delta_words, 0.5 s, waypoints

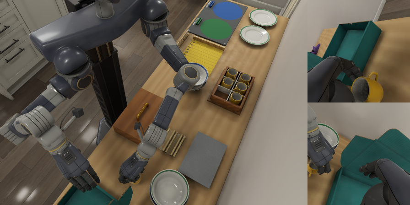R -227 750 215, 0 100 0, 70 0 -72, 96, tips 15 -12 123, 21 106 124, 4 106 125, -13 107 122, -28 104 102. L -80 920 240, 10 98 -19, 87 1 49, 49, tips 15 -14 124, 24 -78 125, 6 -78 125, -10 -43 56, -22 -42 51. Base. Camera 1877, 0 84 54, 100 0 0

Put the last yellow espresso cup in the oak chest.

R right 1 up 1 away 1 tipaway 0 L right 57 up 55 away 124 ccw 11 close 15t501485498i499506499m500507498r500500500l500500500 B500500500
